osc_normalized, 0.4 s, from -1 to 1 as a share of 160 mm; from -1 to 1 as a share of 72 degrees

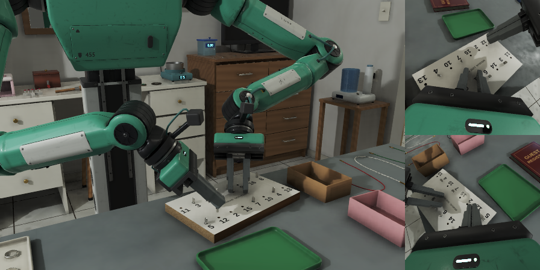R 516 90 834, 25 66 -71, 94 -35 0, 1. L 444 172 813, 66 -35 -67, -47 -88 -1, 20. Camera 1067 -160 1151, -88 36 -30, 38 93 -1

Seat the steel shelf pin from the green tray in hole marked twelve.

[0.022, 0.005, -0.039, 0.000, 0.000, 0.000, 1.00, 0.000, 0.000, 0.000, 0.000, 0.000, 0.000, 0.63]
